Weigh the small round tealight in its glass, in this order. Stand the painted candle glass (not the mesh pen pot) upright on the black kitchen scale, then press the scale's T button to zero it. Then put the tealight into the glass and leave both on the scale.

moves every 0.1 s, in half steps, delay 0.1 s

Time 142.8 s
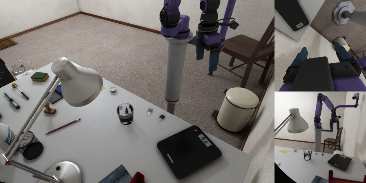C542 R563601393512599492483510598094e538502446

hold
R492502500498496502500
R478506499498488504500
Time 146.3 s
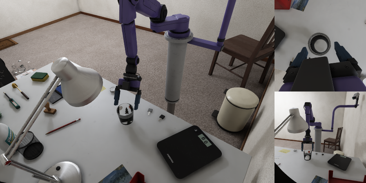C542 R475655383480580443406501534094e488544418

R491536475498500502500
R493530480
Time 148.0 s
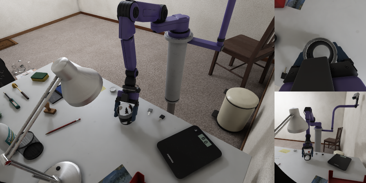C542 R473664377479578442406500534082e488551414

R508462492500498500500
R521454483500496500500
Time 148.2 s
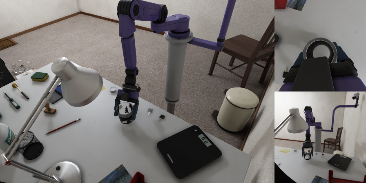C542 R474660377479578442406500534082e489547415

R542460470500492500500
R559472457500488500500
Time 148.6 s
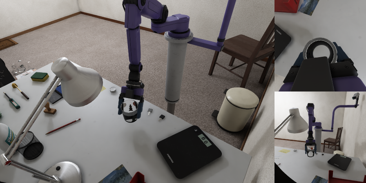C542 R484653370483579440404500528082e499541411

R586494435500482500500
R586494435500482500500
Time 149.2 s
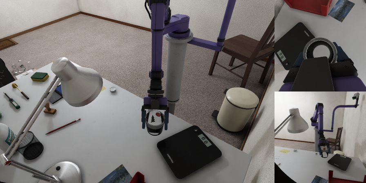C542 R513651348495578438400500509082e520541401

R586494437500484500500
R584494439500484500500
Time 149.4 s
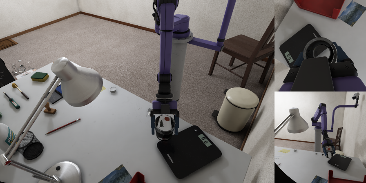C542 R520650343497578438400500504082e523541399

R573502448500488500500
R556512459500490500500
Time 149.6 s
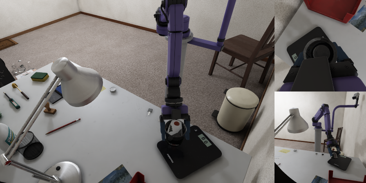C542 R531650334502579438400500497082e531543396

R533522476
R515522489
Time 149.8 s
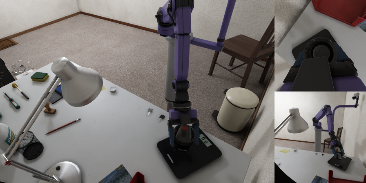C542 R537652330504579438400500494082e534546394

R504514496498498500500
hold
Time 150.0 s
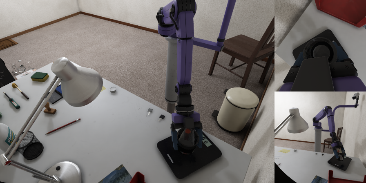C542 R538654330504578438400500494082e534548393

hold
hold
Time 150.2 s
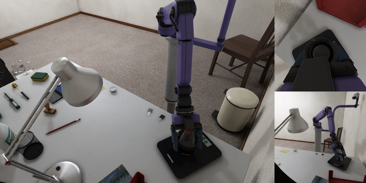C542 R538654330504578438400500493082e534548393

hold
R500504500
R500512500e498512504
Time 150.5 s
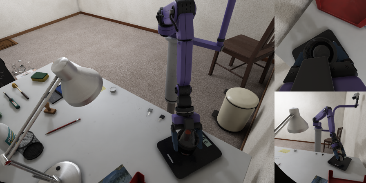C542 R538654330504578438400500493082e534549393

R502518502
R502520502
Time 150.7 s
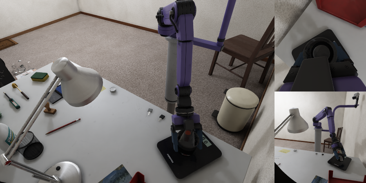C542 R538656330504578438400500493082e534551393

R502516500
R500512500500500500513
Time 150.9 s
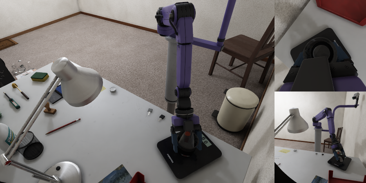C542 R538658330504578438400500493082e534552392

R500506500
hold
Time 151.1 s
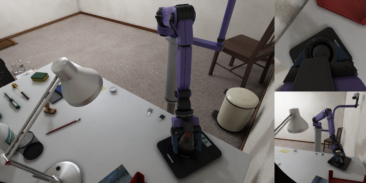C542 R538659330504578438400500493082e534553392

hold
hold
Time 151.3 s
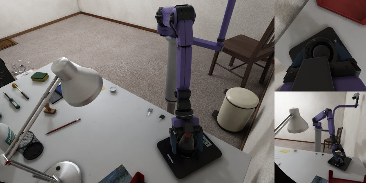C542 R538659330504578438400500493094e534553392

hold
R500492508
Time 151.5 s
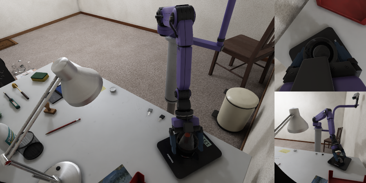C542 R538659330504578438400500493094e534553392

R499480518
R498462530
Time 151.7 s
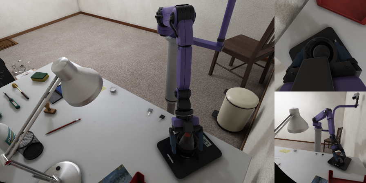C542 R538658331504578438400500493094e534551393

R498446542502500500500
R497438550
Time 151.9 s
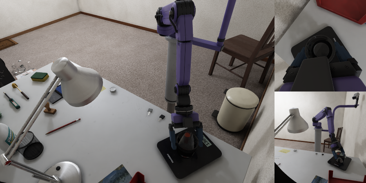C542 R538653335504578438400500493094e534544396

R499440552
R505454554500498500500
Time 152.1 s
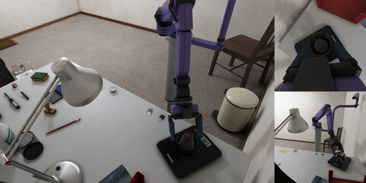C542 R538646341504579438400500493094e533536401

R513470557500496500460
R527496556500494498460
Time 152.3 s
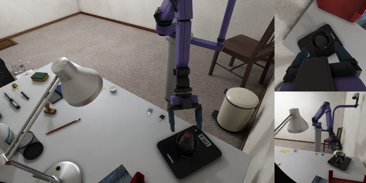C542 R538641347505579438400500492094e534532405

R539520552500492498460
R548538543500490500500
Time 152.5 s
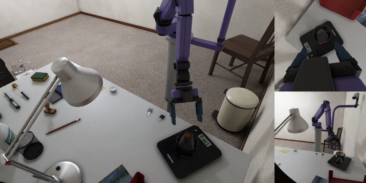C542 R542642353507578438401501489094e537532405

R552548529500488500460
R552552507502488500460
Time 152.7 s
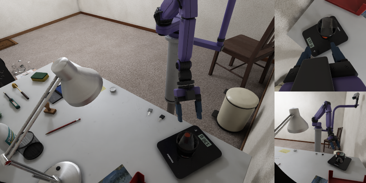C542 R546645357509578438401500487055e539534404

R547550489500490500460
R531546486500494500461
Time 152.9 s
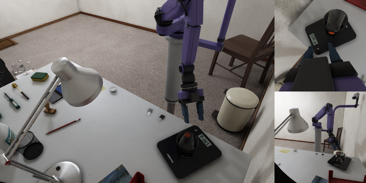C542 R553652357512579439402500481024e545542399

R517538491500496500500
R504520494
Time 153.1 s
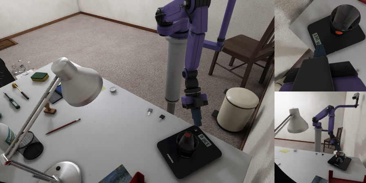C542 R556657356513579439402500479000e547546397

hold
R500500500
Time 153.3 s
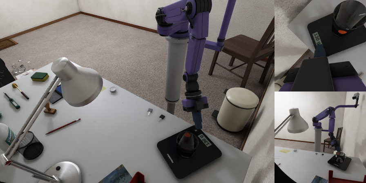C542 R556659355513578439402500479000e547547397

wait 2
R500504500
R498510500
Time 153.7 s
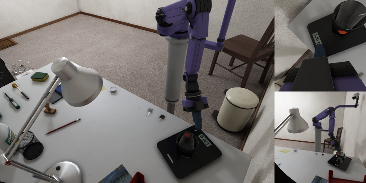C542 R556659355513578439402500479000e547547397

R498518500
R498522500
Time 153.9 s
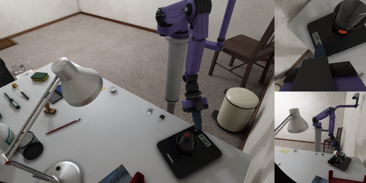C542 R556660355513578440402500479000e547549396

R498520498
R500516498
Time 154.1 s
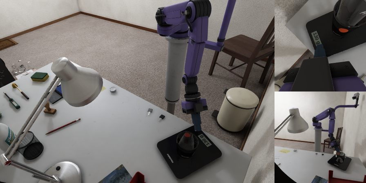C542 R556663355513579440402500479000e547551395

R500510500
R500506502
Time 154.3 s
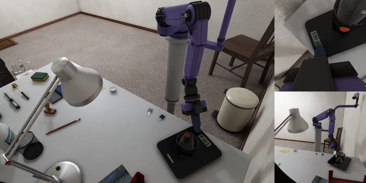C542 R556664355513578439402500479000e547553395

hold
R500504502
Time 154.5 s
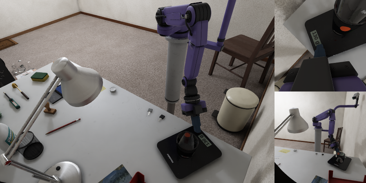C542 R556665355514578439402500479000e547553395

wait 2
R498492506502502500500
R493480512504506500500
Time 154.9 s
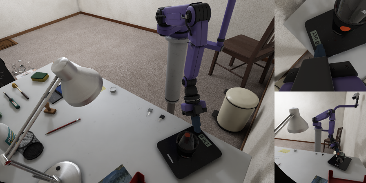C542 R556664356513578439402500479000e547552395

R481466519506512498500
R466460528506518496500
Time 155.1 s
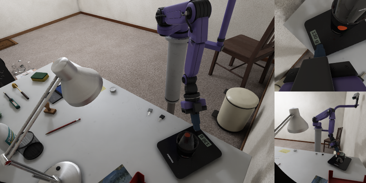C542 R555662357512579440402501482000e547550395

R446468537506524496500
R429482544508526496540
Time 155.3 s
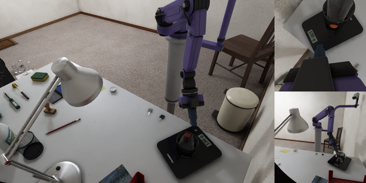C542 R548656362507581442400503492000e544543399

R415490549508528494540
R409494551508530494540
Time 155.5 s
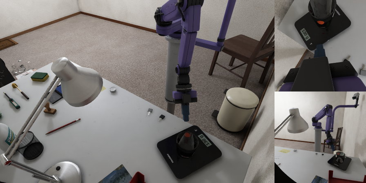C542 R539655367503583444400505503003e537541400

R409496555510530497540
R411496557510530497528
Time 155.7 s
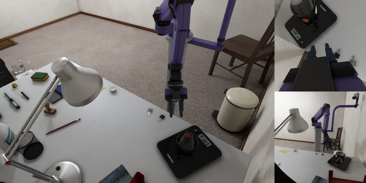C542 R529655373498585447401506515043e530539402

R410498559510530495500
R412496561508528494500
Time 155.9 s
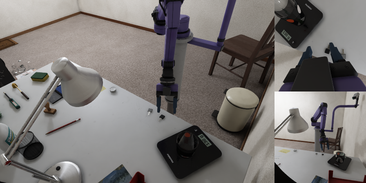C542 R521654378494586450403507524062e527538403

R416496563508528496500
R416496563510530497500
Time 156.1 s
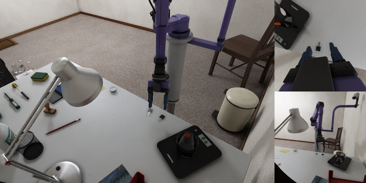C542 R509654387490588454407508537062e514536408

R416496565510530497500
R416496565510530495500
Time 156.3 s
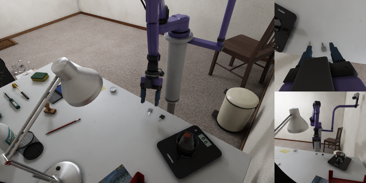C542 R500653394486590459412508548062e507535412

R416496567510530495500
R418496567508528496500
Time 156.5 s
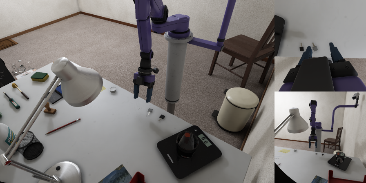C542 R491653402484592465419508558062e498533418

R422498570508528496500
R422496572510530497500
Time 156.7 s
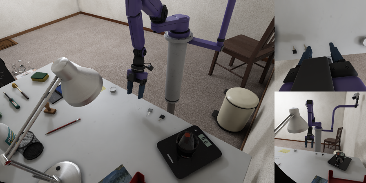C542 R482653409482593469425508566062e491532424

R422496574510530497500
R426496574510528495500
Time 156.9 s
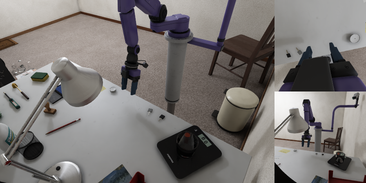C542 R473652417480595475434506575062e484531431

R428496574508528494500
R430498572508528496500
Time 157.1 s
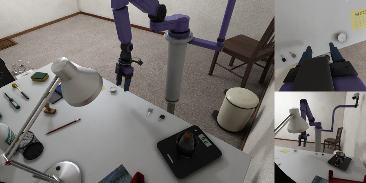C542 R465652426480596480442505582062e479529439

R438510565510528497500
R451518553510526497500
